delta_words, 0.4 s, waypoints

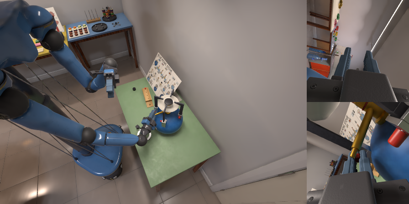R -30 862 543, 36 1 93, 59 77 -24, 11. L -229 513 441, 19 -2 -98, 12 -99 5, 29. Base. Camera 1046, -3 80 59, 100 4 0

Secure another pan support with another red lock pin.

R right 1 away 4 tipaway 0 close 11 L right 0 B500500500
